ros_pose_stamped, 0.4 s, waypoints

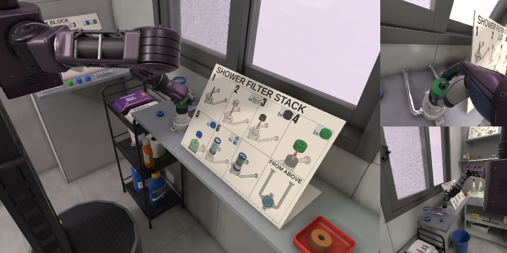R 460 -213 111, 35 23 -91, 63 -77 5, 38, tips 13 13 105, 20 63 105, 5 64 105, -8 35 48, -18 34 43. Base. Camera -23 -885 587, 50 65 -58, 79 -61 -1
pose: {position: {x: 0.4598, y: -0.2131, z: 0.1105}, orientation: {x: -0.919, y: -0.333, z: -0.206, w: 0.049}}
gripper: {position: 0.0377}
thumb: {thumb_x: 0.0130, thumb_y: 0.0130, thumb_z: 0.1046}
index: {index_x: 0.0202, index_y: 0.0630, index_z: 0.1053}
middle: {middle_x: 0.0051, middle_y: 0.0635, middle_z: 0.1054}
ring: {ring_x: -0.0082, ring_y: 0.0345, ring_z: 0.0477}
little: {little_x: -0.0182, little_y: 0.0342, little_z: 0.0434}
base: {forward: 0.0000, left: 0.0000, turn_left: 0.000}

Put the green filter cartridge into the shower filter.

pose: {position: {x: 0.4600, y: -0.2128, z: 0.1111}, orientation: {x: -0.921, y: -0.327, z: -0.206, w: 0.048}}
gripper: {position: 0.0509}
thumb: {thumb_x: 0.0130, thumb_y: 0.0036, thumb_z: 0.1047}
index: {index_x: 0.0204, index_y: 0.0726, index_z: 0.1055}
middle: {middle_x: 0.0051, middle_y: 0.0732, middle_z: 0.1056}
ring: {ring_x: -0.0082, ring_y: 0.0337, ring_z: 0.0493}
little: {little_x: -0.0183, little_y: 0.0334, little_z: 0.0449}
base: {forward: 0.0000, left: -0.0001, turn_left: 0.000}
